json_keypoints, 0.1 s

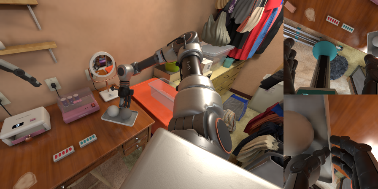R 468 -434 102, -9 30 -95, 28 -91 -31, 0, tips 0 -9 145, 23 7 146, 0 7 146, -23 7 146. L 547 -66 413, 0 0 -100, 0 -100 0, 126, tips 0 76 145, 23 -74 147, 0 -74 147, -23 -74 147. Base. Camera 98 -73 595, 43 -67 -61, -84 -54 0
{"right": {"points": [479.5, -469.5, 216.3, 465.7, -424.7, 105.4, 471.3, -442.9, 99.2], "thumb": [0.0, -9.0, 144.9], "index": [23.0, 7.0, 145.8], "middle": [0.0, 6.9, 145.9], "ring": [-23.0, 6.9, 145.5]}, "left": {"points": [547.4, -65.6, 532.8, 547.4, -138.7, 412.8, 547.3, 7.4, 412.7], "thumb": [0.0, 75.7, 144.9], "index": [23.0, -74.0, 146.6], "middle": [0.0, -74.0, 146.6], "ring": [-23.0, -74.0, 146.6]}, "base": [0.0, 0.0, 0.000]}

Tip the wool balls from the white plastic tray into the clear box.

{"right": {"points": [467.7, -492.2, 237.3, 455.3, -447.1, 126.3, 460.3, -465.4, 120.1], "thumb": [0.0, 15.4, 130.9], "index": [23.0, -4.5, 140.9], "middle": [0.0, -4.7, 140.9], "ring": [-23.0, -3.3, 140.8]}, "left": {"points": [546.6, -65.7, 533.0, 546.6, -138.8, 413.0, 546.6, 7.3, 413.0]}, "base": [0.1, 0.1, 0.000]}
